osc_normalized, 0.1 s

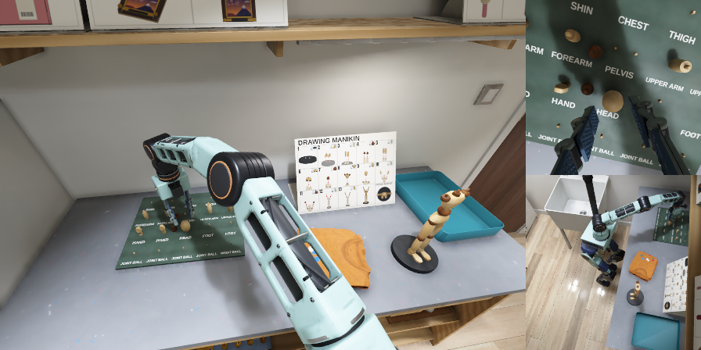R 535 450 868, -1 0 -100, 64 -77 0, 46. Base. Head 3 39. Camera 6 139 1492, 78 4 -63, 5 -100 0

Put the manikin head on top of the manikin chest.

[-0.003, -0.001, -0.046, 0.000, 0.000, 0.000, 0.33, 0.000, 0.000, 0.000, 0.000, 0.000]
